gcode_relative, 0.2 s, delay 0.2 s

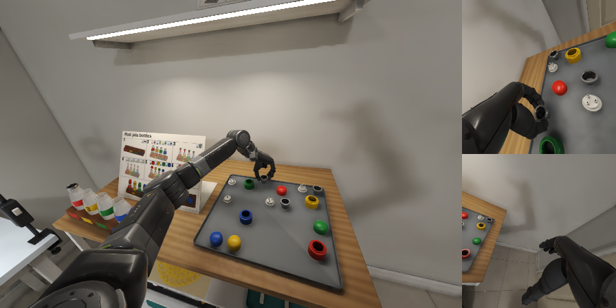R 449 -157 407, 0 0 -100, 100 0 0, 96, tips 15 -12 123, 21 106 124, 4 106 125, -13 107 122, -28 104 102. L 648 345 57, -1 0 -100, -83 56 1, 29, tips 15 -24 124, 24 -67 125, 6 -68 125, -10 -41 57, -22 -41 52. Base. Camera 126 60 509, 65 58 -49, 63 -77 -7

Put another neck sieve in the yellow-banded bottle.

T2 G91 G1 X-16.7 Y5.9 Z42.3 A0.0 B-0.1 C1.0 S13.5
T2 M100 (ring) 0.1 -1.5 -1.1
T2 M100 (little) -0.6 -0.7 -1.6
